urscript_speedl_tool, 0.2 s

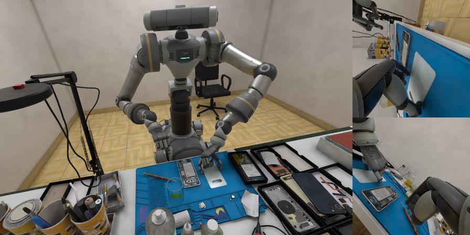R -62 478 539, 25 83 -49, 39 -55 -74, 0, tips 17 37 68, 15 40 105, 5 36 63, -8 34 56, -19 33 50. L 121 547 483, 14 76 -63, 98 -1 21, 44, tips 10 0 100, 10 -77 100, 5 -37 62, -8 -34 55, -18 -33 50. Camera 555, -3 49 87, 100 6 0

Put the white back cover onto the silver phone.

speedl(in_tool([0.000, 0.000, 0.000, 0.00, 0.00, 0.00]), a=5) # right
rq_move(255) # right
set_thumb([0.000, 0.000, 0.000]) # right
set_index([0.000, 0.000, 0.000]) # right
set_middle([0.000, 0.000, 0.000]) # right
set_ring([0.000, 0.000, 0.000]) # right
set_little([0.000, 0.000, 0.000]) # right
speedl(in_tool([0.000, 0.000, 0.000, 0.00, 0.00, 0.00]), a=5) # left
rq_move(116) # left
set_thumb([0.010, -0.004, 0.004]) # left
set_index([0.005, 0.000, 0.000]) # left
set_middle([0.000, 0.000, 0.000]) # left
set_ring([0.000, 0.000, 0.000]) # left
set_little([0.000, 0.000, 0.000]) # left
